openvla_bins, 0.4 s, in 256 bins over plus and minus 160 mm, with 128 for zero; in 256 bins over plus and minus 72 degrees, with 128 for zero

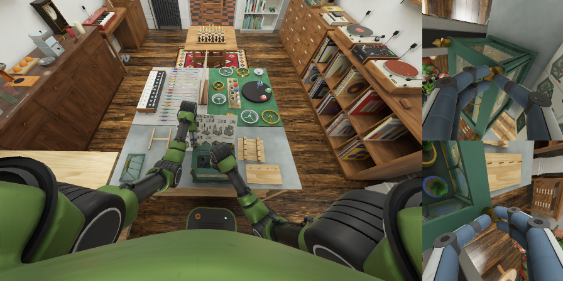R 122 167 787, 62 43 66, 79 -28 -55, 6, tips 0 -11 144, 12 10 146, -12 12 146. L -104 15 877, 8 93 36, -11 -35 93, 5, tips 0 11 144, 12 -13 146, -12 -11 146. Base. Camera 986, 0 -51 -86

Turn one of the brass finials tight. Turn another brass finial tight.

131 124 130 128 165 192 0 128 128 128 128 128 128 128 128 128 129 128 128 128 129 130 0 128 129 129 128 128 128 128 128 129 128 128 128
